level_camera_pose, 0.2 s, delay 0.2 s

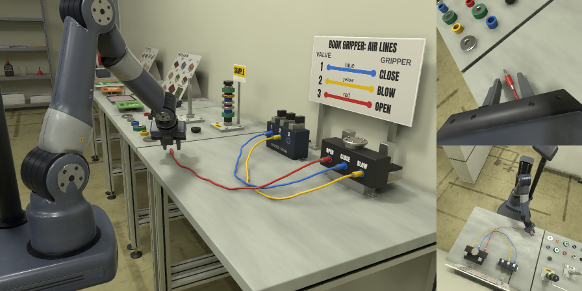R -158 381 1195, 0 75 66, 100 1 0, 36. Base. Camera 411, 0 30 95, 100 0 0
R460595549500575566600501500036 B500500500

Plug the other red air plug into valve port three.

R461598550500575566600501499036
